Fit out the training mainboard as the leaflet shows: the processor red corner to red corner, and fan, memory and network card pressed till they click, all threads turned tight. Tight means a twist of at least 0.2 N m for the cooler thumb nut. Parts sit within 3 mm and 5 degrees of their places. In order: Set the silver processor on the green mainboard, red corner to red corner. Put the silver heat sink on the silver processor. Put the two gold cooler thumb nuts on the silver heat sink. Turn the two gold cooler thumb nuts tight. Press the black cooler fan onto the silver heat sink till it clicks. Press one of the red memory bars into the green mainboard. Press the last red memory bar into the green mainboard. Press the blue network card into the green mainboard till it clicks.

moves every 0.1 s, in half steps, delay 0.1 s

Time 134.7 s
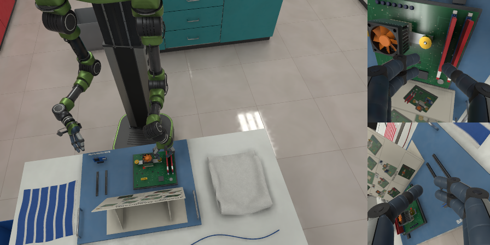C556 R351827427533561428433569527017t500483645i512516647m488516647e348799554 L456842424476594477594528518031t500526645i512478646m488478647e453800521

L344486513485454576500t500498500
L344500513501448580500
L346504513514446582500
L350502513527444581500
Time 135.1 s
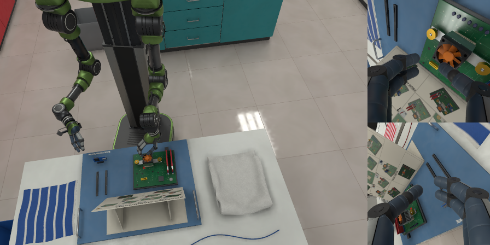C556 R351827427533561428433569527017t500483645i512516647m488516647e348799553 L430839425450575458567565536028t500523645i512478646m488478647e453800527

L352502513539446577500
L352502511551448571500
L350502509561452567500
L346502507571458559500
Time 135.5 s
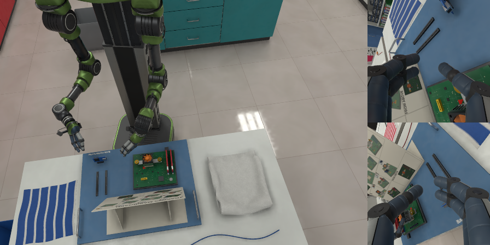C556 R351827427533561428432569527017t500483645i512516647m488516647e348799553 L404839426435560453520573566028t500523646i512478646m488478647e452800524

L342504509577464551500
L340512509583472540500
L346524507586480528500
L380546506576486515500
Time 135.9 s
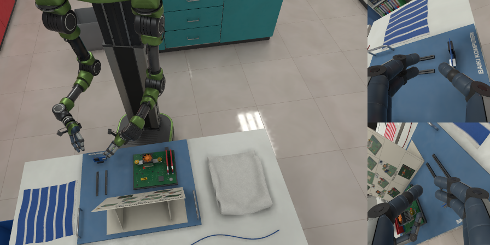C556 R351827427533561428432569527017t500483645i512516647m488516647e348799553 L377840427427558464486538591028t500523646i512478646m488478647e447799511

L420562503560490505500
L462552503538494501500
hold
L498508504
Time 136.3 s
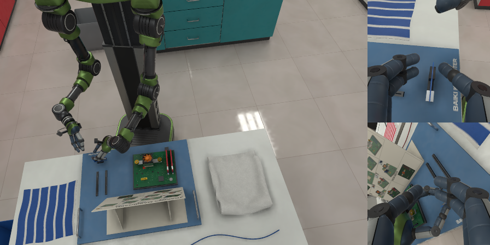C556 R351827427533561428433569527017t500483645i512516647m488516647e348799553 L364848428426564479479508598028t500523646i512478646m488478647e441796501

hold
hold
hold
hold
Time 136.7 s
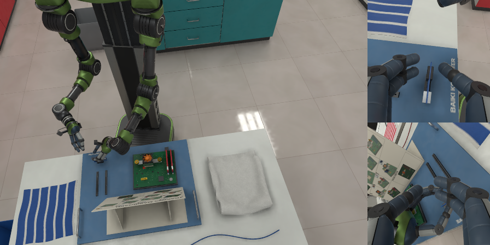C556 R351827427533561428433569527017t500483645i512516647m488516647e348799554 L364849428426565481479505598028t500523646i512478646m488478647e441795500

hold
L502500500
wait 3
L500528504500502502500
L500556508
L500570508
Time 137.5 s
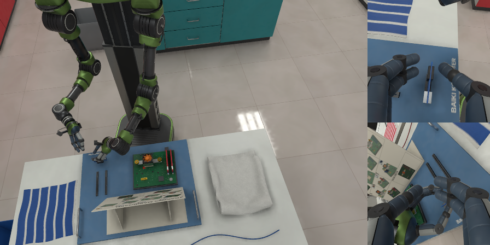C556 R351827427533561428433569527017t500483645i512516647m488516647e348799553 L364852428426564481480505598028t500523646i512478646m488478647e441795498

L502562506
L502540504
hold
hold
